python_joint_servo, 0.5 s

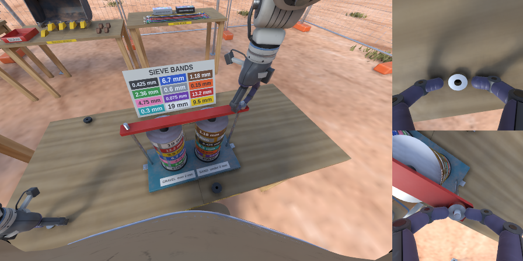R joints 138 6 -125 92 -60 45 -143, 404 -135 265, 1 -1 -100, 72 -70 1, 21, tips 0 -21 130, 0 17 131. L joints 79 112 -115 132 -59 -20 -160, 97 491 -2, -1 0 -100, 10 -99 0, 40, tips 0 28 130, 0 -28 130. Torso joints 473. Base. Camera 96 4 549, 60 1 -80, 2 -100 0
right.servo_j([2.407, 0.102, -2.186, 1.598, -1.049, 0.779, -2.492])
right.gripper.move(0.021)
right.move_thumb(0.000, -0.021, 0.130)
right.move_index(0.000, 0.017, 0.131)
left.servo_j([1.376, 1.954, -2.002, 2.310, -1.023, -0.351, -2.798])
left.gripper.move(0.040)
left.move_thumb(0.000, 0.028, 0.130)
left.move_index(0.000, -0.028, 0.130)
torso.move(0.473)
base.move(0.000, 0.000, 0.000)

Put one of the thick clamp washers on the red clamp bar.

right.servo_j([2.408, 0.102, -2.185, 1.599, -1.049, 0.780, -2.491])
right.gripper.move(0.026)
right.move_thumb(0.000, -0.024, 0.130)
right.move_index(0.000, 0.021, 0.130)
left.servo_j([1.377, 1.952, -2.001, 2.308, -1.023, -0.348, -2.798])
left.gripper.move(0.027)
left.move_thumb(0.000, 0.023, 0.131)
left.move_index(0.000, -0.020, 0.131)
